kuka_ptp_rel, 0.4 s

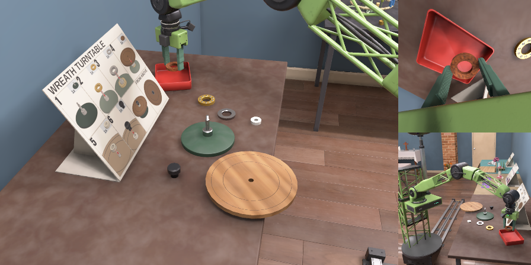R joints -4 61 51 0 68 -92, 1124 81 73, -1 0 -100, -99 -12 1, 57. Torso joints 568. Base. Camera 129 844 702, 60 -53 -60, -68 -74 -3

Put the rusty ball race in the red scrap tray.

PTP_REL {A1 0.57, A2 2.86, A3 -6.29, A4 0.12, A5 3.73, A6 0.25}
GRIP(47.0)
